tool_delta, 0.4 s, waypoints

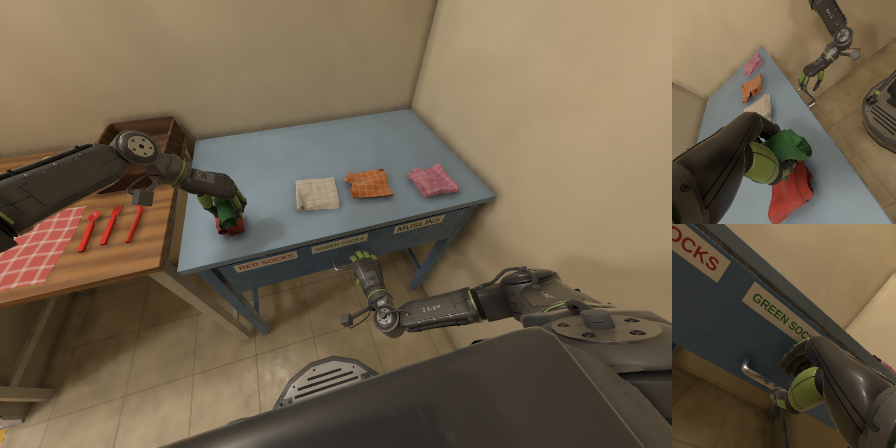R 63 683 351, -17 79 59, -20 -61 76, 31, tips 15 24 124, 21 70 125, 4 70 125, -12 71 121, -28 73 109. L -272 456 382, -1 100 0, -97 -1 -26, 12, tips 15 -34 124, 22 -61 126, 4 -61 125, -13 -57 122, -27 -57 109. Base. Head -15 52. Camera 1368, 0 79 61, 100 0 0

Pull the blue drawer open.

R500496537t500500500m500501500l500500500 L500500500500500500488t502485495i499509497m500504498r500501499l500500500 E500500
